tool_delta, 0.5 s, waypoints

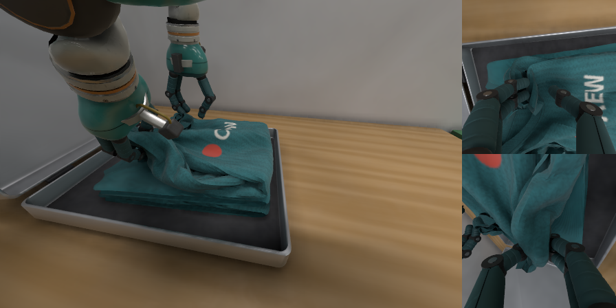R -166 151 256, -27 81 52, -34 42 -84, 3, tips 0 -16 145, 12 5 146, -12 4 146. L -98 143 409, -5 99 15, 95 10 -31, 30, tips 0 24 146, 12 -23 146, -12 -23 146. Base. Head 8 34. Camera 260, 0 56 83, 100 0 0

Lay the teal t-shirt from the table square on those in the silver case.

R500500500500500500497t500515494i500489495m500490495 L498500515500500500501t500500500i500500500m500501500 B500500500 E501500
